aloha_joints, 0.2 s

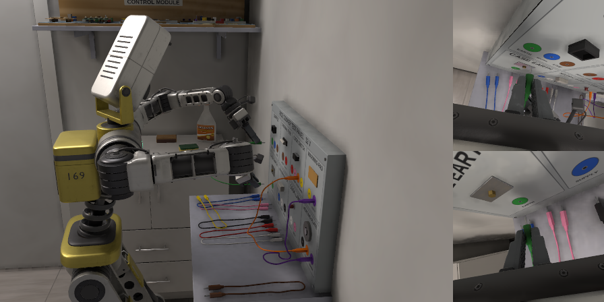R joints 93 2 -106 89 -130 57 -59, 513 131 97, 61 32 -73, -11 -87 -48, 11. L joints 98 59 -83 107 89 -61 50, 527 186 242, 52 -40 -75, -12 -91 41, 11. Torso joints 420. Base. Camera 91 -1164 685, 22 92 -32, 97 -23 1
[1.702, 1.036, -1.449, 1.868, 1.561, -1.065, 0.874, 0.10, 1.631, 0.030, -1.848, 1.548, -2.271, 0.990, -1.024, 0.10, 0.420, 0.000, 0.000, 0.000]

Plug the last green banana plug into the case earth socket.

[1.695, 1.037, -1.440, 1.833, 1.587, -1.060, 0.839, 0.00, 1.595, -0.006, -1.857, 1.468, -2.305, 0.953, -1.022, 0.00, 0.420, 0.000, 0.000, 0.000]
